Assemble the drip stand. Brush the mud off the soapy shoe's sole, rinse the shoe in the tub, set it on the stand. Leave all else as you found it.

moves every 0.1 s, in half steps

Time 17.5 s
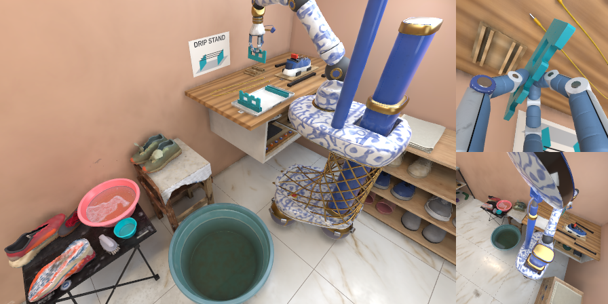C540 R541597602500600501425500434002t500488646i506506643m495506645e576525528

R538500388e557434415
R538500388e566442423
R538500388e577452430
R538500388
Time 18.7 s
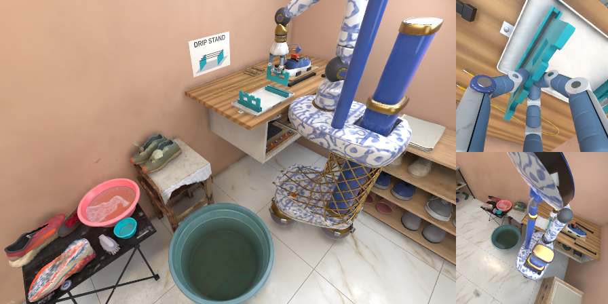C540 R562607544500600501425501434002t500488646i506506643m495506645e619506501

R503526494498500500500
hold
R500502500
hold
hold
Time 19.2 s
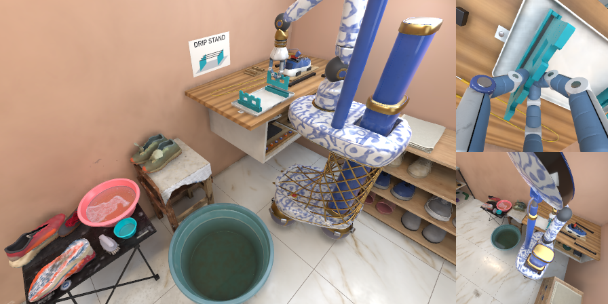C540 R562613542501600500425501434002t500488646i506506643m495506645e617506502

R503512496508500503500
R505524495514502504500
R505526495512502504500
R503520496
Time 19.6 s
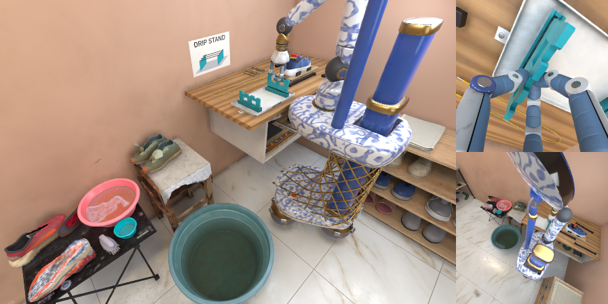C540 R563617542499600507424503435002t500488646i506506643m495506645e619506501

R505516495
R510514489
R507516493497500495500
R500516502491500493500m525482477
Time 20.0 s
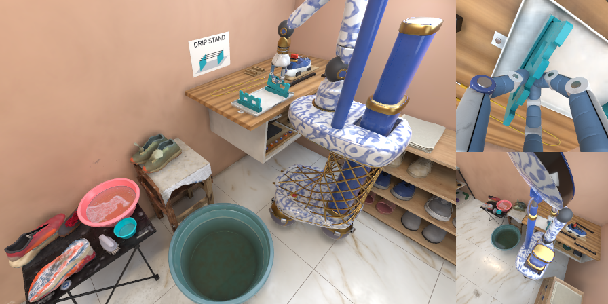C540 R564619540499600507424504435002t500488646i505506643m496506645e618506501

R493520509489500490500
R490522513491500493500
R493520507
R497520504
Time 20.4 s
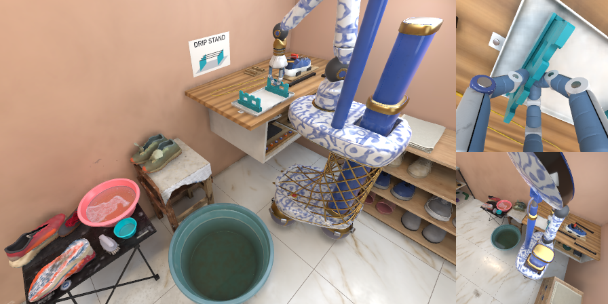C540 R562622542504600501425504434002t500488646i506506643m496506645e609507502

R500520502
R500520502
hold
hold
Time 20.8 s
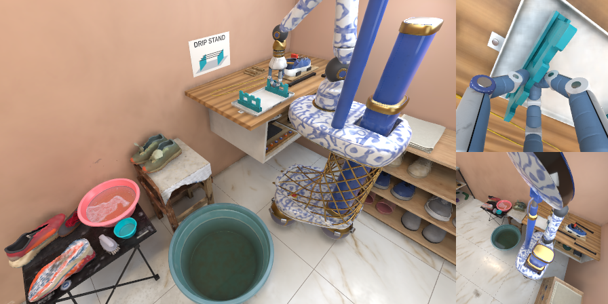C540 R562624542504600501424504435002t500488645i505506643m496506645e607507503

R500506500t500518490i483487487m520486484
R500498500t500506497i494495496m507495495
Rt500499500i500501500m499500500
R500500500t500499500i501501500m499500500
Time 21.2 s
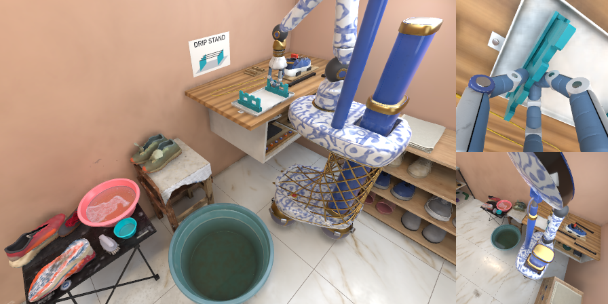C540 R562623542504600501425504434005t500487646i506507644m494507645e608507502

Rt500499500i501501500m499500500
Rt500498499i502500499m499500499
Rt500495499i505502500m494503499
Rt500487500i512505502m484507500
R500494500t500490501i512505503m484506501
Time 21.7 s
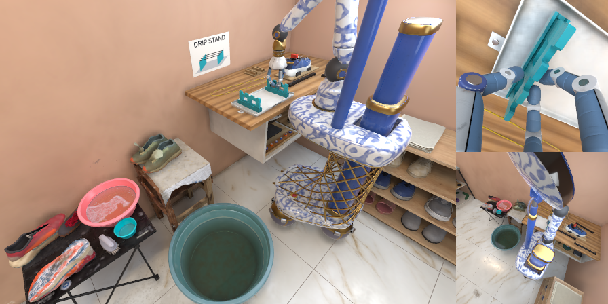C540 R562623542504600501425504435024t500477646i514511645m484511645e607507502

R500486500i510503502m490503501
R502470500500502500500m496501501
R506454503500506500500t500497501i505502501m497501501
R522444515500514500500i504502501m497501501
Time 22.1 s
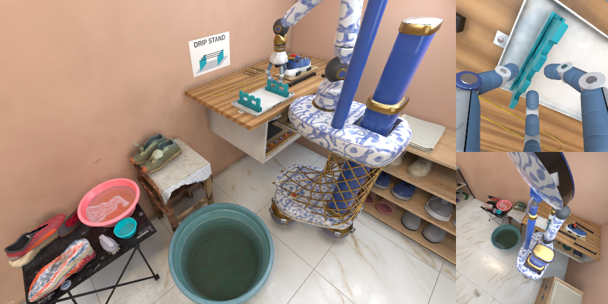C540 R563616543504600501423503437038t500473647i523513646m477514646e613507502

R540440528500522500500t500497500
R562452543500530500500i502501500m498501500
R581470554500534500500
R592486562500536500500e540502500
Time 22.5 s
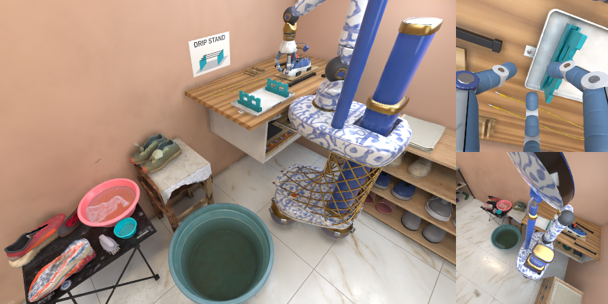C540 R577607552503600500411503455043t500470647i525515647m475515647e625507501

R596496564500536500500e526502502
R598500567500536498500e510502501
R598502567502538498500e495500503
R598502567502538498500
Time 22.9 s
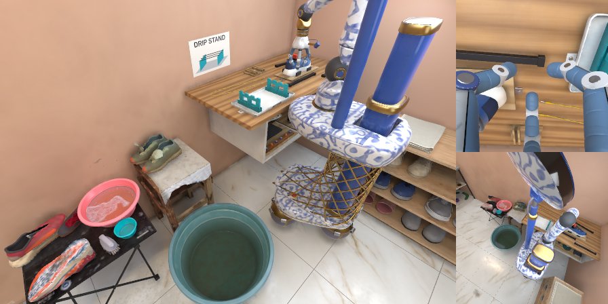C540 R597607566502600499402502480043t500470647i525515647m474515647e628507501

R598502567502536498500
R596500566502536498500
R596500566502536498500
R597500568502536498500
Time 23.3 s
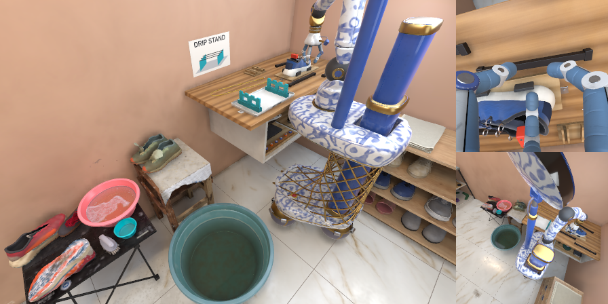C540 R617607579501600499400501506043t500470647i525515647m474515647e618507506

R599502569502536498500
R599502569502536498500
R600500567502538500500
R598500567502536500500
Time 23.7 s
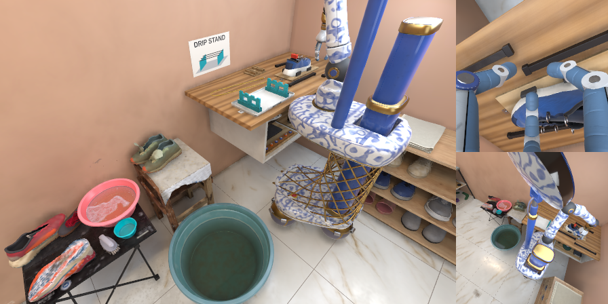C540 R637607593500600499405501532043t500470647i525515647m474515647e603512523

R598500567502536498500
R596502566502536498500e506550598
R596504564502536500500e521554596
R592516562502536500500e534558590
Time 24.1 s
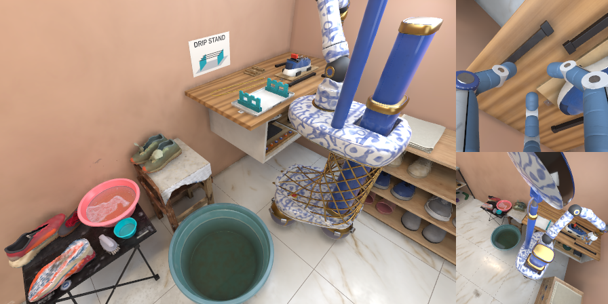C540 R657608606500600499416501555043t500470647i525515647m474515647e605522544

R585532559502536500500e541560581
R566556546502536498500e535558568
R546572533504532499500e525550554
R526566518504526499500
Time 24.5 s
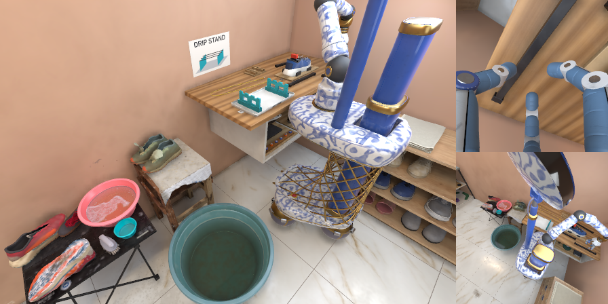C540 R669620615500600500432500573043t500470647i525515647m474515647e612534559

R511548508502518500500
R502526502
hold
hold
